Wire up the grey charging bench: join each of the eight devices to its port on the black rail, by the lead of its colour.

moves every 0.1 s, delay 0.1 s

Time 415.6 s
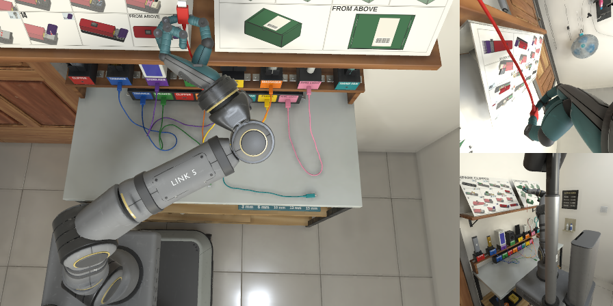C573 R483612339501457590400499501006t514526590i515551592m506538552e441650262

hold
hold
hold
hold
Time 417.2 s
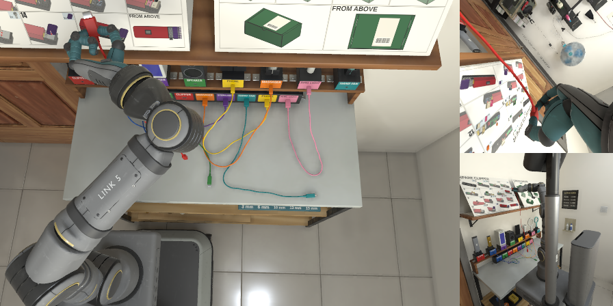C573 R444616335482502598402504482006t513526590i515551592m506538553e429645245

R452508494491497496500
R452509494493498497500
R452511493495499497500
R453514492497499498500
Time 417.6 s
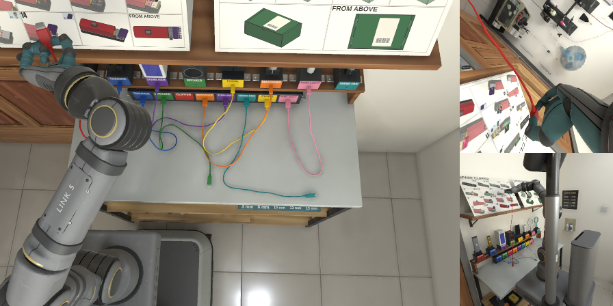C573 R425619332479512597403507479006t514526590i515551592m506538553e425645234

R456518490497499498500
R468527490497500498500
R482535492498500497500
R504538496498500498500
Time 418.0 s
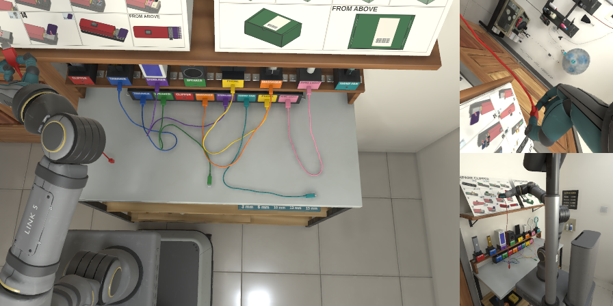C573 R412629328480515597403509478006t514526590i515551592m506538553e422648223

R523536499498500498500
R536533502
R540532503498500498500
R541531503
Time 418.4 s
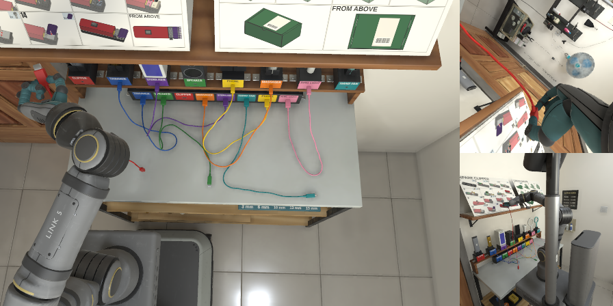C573 R422642328480517596403511478006t514526590i515551592m506538553e422648223

R540531502497500498500t503519489i504482488
R539532502496500499500t503518490i504483489
R539533501494501499500t502516491i503485490
R539535501493502499500t501512494i502489493m500500499
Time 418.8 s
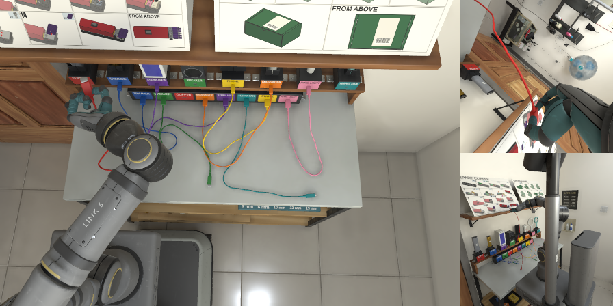C573 R437655329480522596403511478006t514526590i515551592m506538553e424646229

R540537500492502498500t501511495i502489494
R541541500492503498500t501509496i502490495
R542545500491503499500
R541551502490503500500m500500501
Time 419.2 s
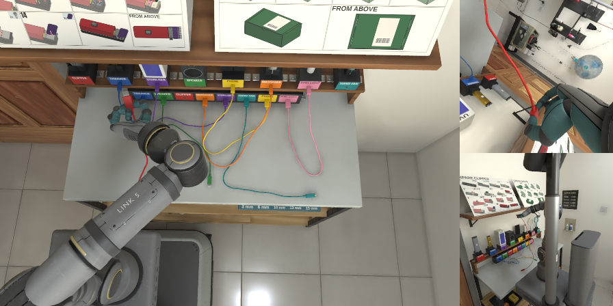C573 R453671328484532593403511480006t514526590i516551592m506538552e428645239

R539557505490504500500t501512494i501489493
R533563509490504499500t502514493i502487492
R526567512490504500500t502516492i502485491
R518570517491504500500t503518490i504483489
